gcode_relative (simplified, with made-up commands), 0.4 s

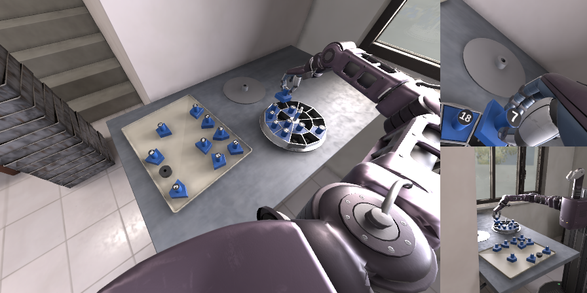R 514 -467 123, 0 1 -100, 99 11 0, 19, tips 12 24 105, 20 56 106, 5 55 105, -9 35 50, -18 34 45. Base. Head -20 57. Camera 116 -28 511, 51 -18 -84, -34 -94 0

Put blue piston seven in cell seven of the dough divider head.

G91 G1 X2.0 Y-7.4 Z-23.3 A-0.1 B0.0 C-0.2 S3.7
